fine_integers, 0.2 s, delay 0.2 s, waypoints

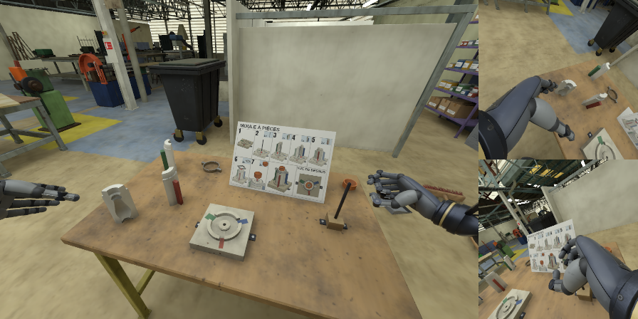R 590 -212 240, 16 92 -36, 97 -7 24, 15, tips 17 25 106, 17 67 108, 6 43 74, -10 40 66, -21 39 59. L 342 489 279, 67 -40 -62, -27 -91 30, 96, tips 15 12 123, 21 -106 124, 4 -106 125, -13 -107 122, -28 -104 102. Base. Head 15 32. Camera 137 23 572, 82 21 -53, 25 -97 0
59038,-21240,24030,-14708,-16191,-12601,1535,1692,2501,10605,1734,6731,10758,593,4340,7407,-1014,3995,6645,-2108,3938,5937,34189,48867,27930,25134,-1838,10889,9600,1503,1195,12310,2112,-10563,12425,395,-10616,12531,-1257,-10692,12153,-2815,-10436,10223,0,0,0,2555,5602

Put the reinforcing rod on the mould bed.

64677,-27002,18030,-15504,-16584,-10528,1456,1692,2601,10605,1662,6715,10770,592,4347,7404,-1020,4007,6623,-2078,3936,5938,34195,48868,27935,25138,-1837,10887,9600,1503,1195,12310,2112,-10562,12425,395,-10616,12531,-1257,-10692,12153,-2815,-10436,10223,-1,0,0,2555,5602
